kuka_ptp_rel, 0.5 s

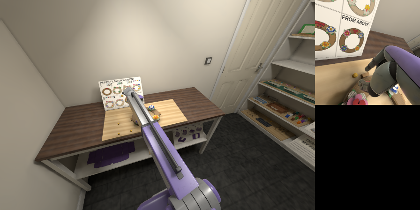R joints -5 94 275 -32 -74 63, 881 -7 89, 1 1 -100, 59 -81 0, 10, tips 15 27 122, 15 68 123, 6 36 87, -9 31 78, -19 32 70. Torso joints 593. Base. Camera 36 138 735, 72 -30 -62, -38 -92 0

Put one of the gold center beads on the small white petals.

PTP_REL {A1 -0.03, A2 -1.57, A3 18.8, A4 -1.61, A5 -2.06, A6 5.12}
GRIP(9.8)
